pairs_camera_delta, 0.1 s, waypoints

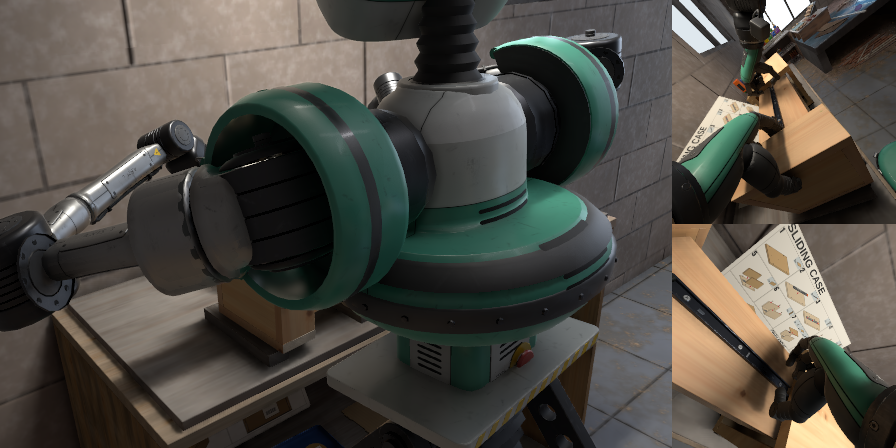R 58 -66 1223, 25 80 54, -69 -24 68, 21, tips 17 21 106, 17 72 107, 6 43 74, -10 40 66, -21 40 59. L -124 11 1066, 18 86 48, -71 45 -55, 63, tips 14 -5 124, 23 -83 126, 6 -83 126, -10 -42 56, -22 -42 51. Base. Camera 1454, -3 -92 -38

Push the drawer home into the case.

R: position x=+27 y=-47 z=+5 grip=+1 thumb thumb_x=+0 thumb_y=+0 thumb_z=+0 index index_x=+0 index_y=+1 index_z=+1 middle middle_x=+0 middle_y=+0 middle_z=-1 ring ring_x=+0 ring_y=+0 ring_z=+0 little little_x=+0 little_y=+0 little_z=+0 | L: position x=+1 y=-2 z=-1 rotation rx=+1.0 ry=+0.4 rz=-0.8 grip=-14 thumb thumb_x=+4 thumb_y=-44 thumb_z=-9 index index_x=-2 index_y=+21 index_z=-3 middle middle_x=-1 middle_y=+20 middle_z=-5 ring ring_x=+0 ring_y=-1 ring_z=+0 little little_x=+1 little_y=+0 little_z=+0 | base forward=+0 left=+1 turn_left=+0.0
